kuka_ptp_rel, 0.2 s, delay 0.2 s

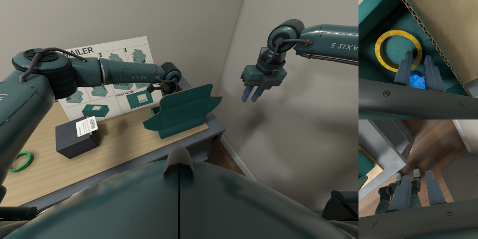R joints 107 52 -110 100 -81 81 46, 474 -260 167, 1 1 -100, 1 -100 -1, 26. L joints 87 12 -108 76 -88 72 127, 502 30 41, 0 0 -100, 89 -45 0, 21. Torso joints 459. Base. Head 0 52. Camera 105 0 510, 62 0 -79, 0 -100 0

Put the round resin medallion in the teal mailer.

R: PTP_REL {A1 0.01, A2 -0.17, A3 0.01, A4 -0.04, A5 0.02, A6 0.05, A7 0.12}
L: PTP_REL {A1 3.86, A2 6.02, A3 1.20, A4 6.07, A5 1.34, A6 2.96, A7 0.16}
L: GRIP(60.6)
